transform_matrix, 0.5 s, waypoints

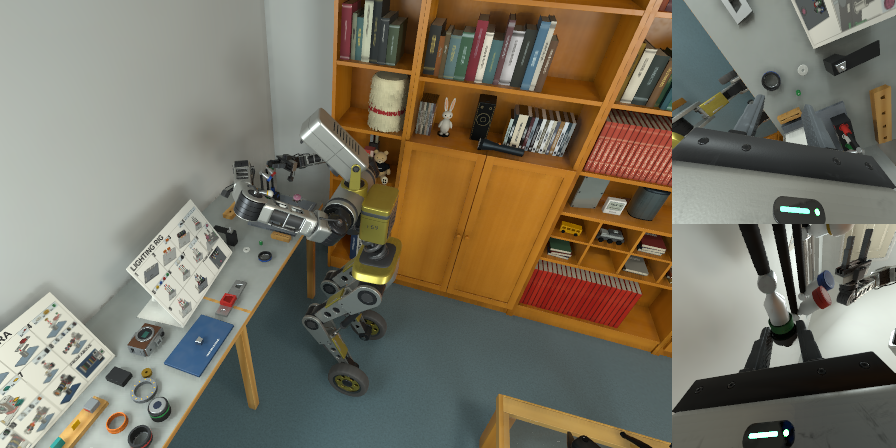R 544 -282 226, 37 87 31, -92 39 0, 34. L 440 130 243, 0 0 -100, 76 -65 0, 53. Base. Camera -303 1242 1227, 25 -74 -62, -94 -34 3
right matrix: 0.123 -0.920 0.372 0.544 0.286 0.392 0.874 -0.282 -0.950 -0.001 0.312 0.226; gripper: 0.034
left matrix: 0.648 0.762 0.001 0.440 0.762 -0.648 -0.002 0.130 -0.001 0.003 -1.000 0.243; gripper: 0.053
base: 0.000 0.000 0.000

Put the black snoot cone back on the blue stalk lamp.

right matrix: 0.124 -0.919 0.373 0.543 0.283 0.393 0.875 -0.282 -0.951 -0.002 0.309 0.217; gripper: 0.000
left matrix: 0.648 0.762 0.001 0.440 0.762 -0.648 -0.003 0.130 -0.001 0.003 -1.000 0.243
